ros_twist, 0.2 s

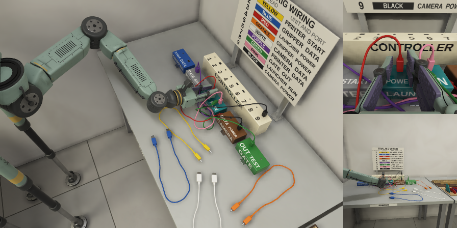R 906 -47 68, 97 10 -20, 11 -99 0, 26. Base. Camera 523 -655 896, 19 54 -82, 94 -33 0

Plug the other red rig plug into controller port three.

twist: {linear: {x: -0.081, y: -0.006, z: 0.053}, angular: {x: -0.03, y: 0.38, z: 0.00}}
gripper: {position: 0.026}
cmd_vel: {linear: {x: 0.000, y: 0.000}, angular: {z: 0.00}}
